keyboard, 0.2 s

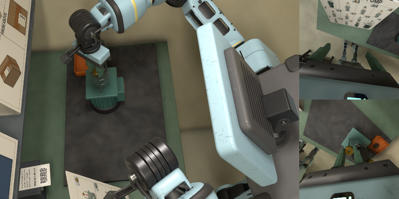R -210 1072 808, 1 100 0, -80 0 60, 25. L -20 877 302, 0 100 0, -22 0 98, 110. Base. Camera 1337, -3 84 54, 100 4 0

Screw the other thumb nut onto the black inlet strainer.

R> z14
